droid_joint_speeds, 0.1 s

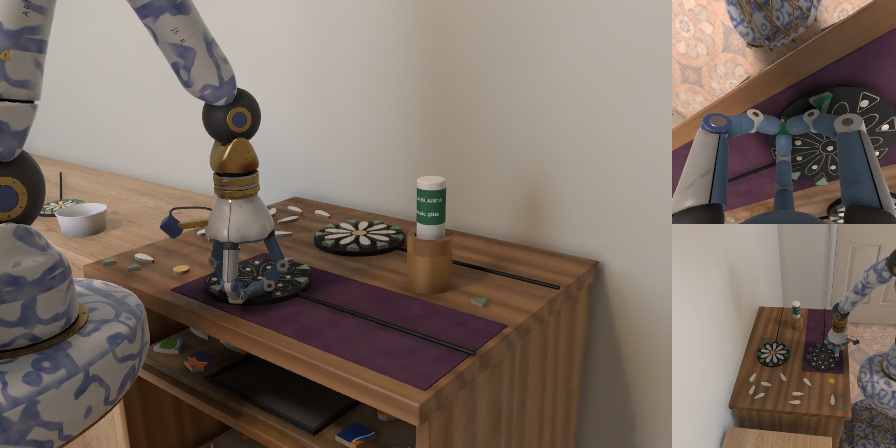R joints 9 12 -12 141 5 28 -56, 326 -101 10, -1 0 -100, 86 51 0, 9, tips 0 -13 131, 10 6 131, -11 6 131. Torso joints 490. Base. Camera -233 -760 391, 72 62 -31, 65 -76 -3

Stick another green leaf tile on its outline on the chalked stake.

[0.03, 0.03, 0.00, -0.02, 0.02, -0.01, -0.05, 1.00, 0.000, 0.000, 0.000, 0.000, 0.000, 0.000, 0.000, 0.000, 0.000, 0.000, 0.000, 0.000, 0.00]
